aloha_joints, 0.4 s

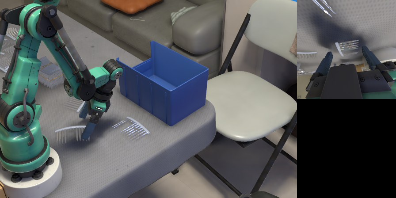R joints -46 29 161 16 115 34, 99 165 33, -47 -13 -88, 26 -97 0, 76. Camera 362 -712 783, -8 79 -60, 100 8 -3
[-0.798, 0.509, 2.812, 0.275, 1.999, 0.596, 1.00]

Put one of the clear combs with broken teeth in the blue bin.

[-0.820, 0.606, 2.900, 0.260, 2.001, 0.568, 1.00]
